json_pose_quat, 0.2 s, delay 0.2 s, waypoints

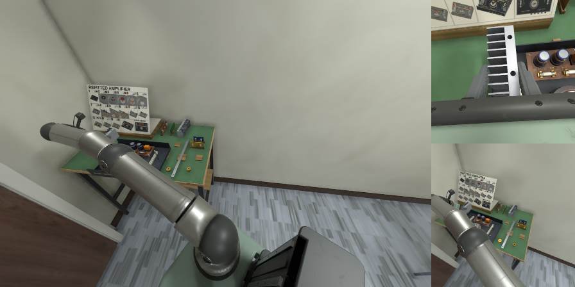R 830 -17 157, 33 -60 -73, -88 -48 1, 41. Camera -18 85 688, 43 -57 -70, -80 -60 0
{"arm": {"position": [0.830, -0.017, 0.157], "rotation": [0.190, 0.801, -0.471, 0.316], "gripper": 0.041}}

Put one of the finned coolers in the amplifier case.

{"arm": {"position": [0.836, -0.008, 0.151], "rotation": [0.191, 0.801, -0.470, 0.318], "gripper": 0.031}}
